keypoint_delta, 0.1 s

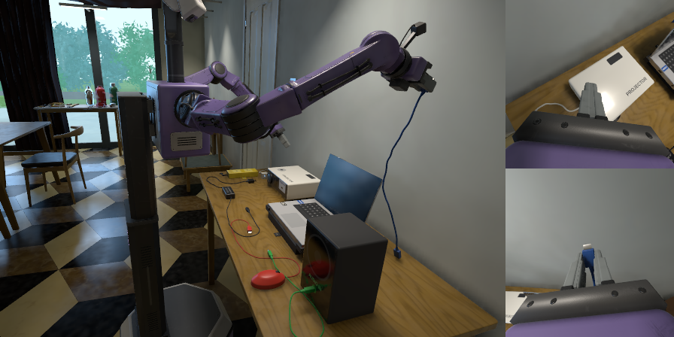R 455 19 797, 83 35 43, 46 0 -89, 20. L 200 371 1543, 60 74 -30, -44 -1 -90, 0. Base. Camera 585, 1 31 95, 100 -3 0

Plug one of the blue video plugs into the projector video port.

R500498501509497481491497516 L502501500500501504500501504 B500500500
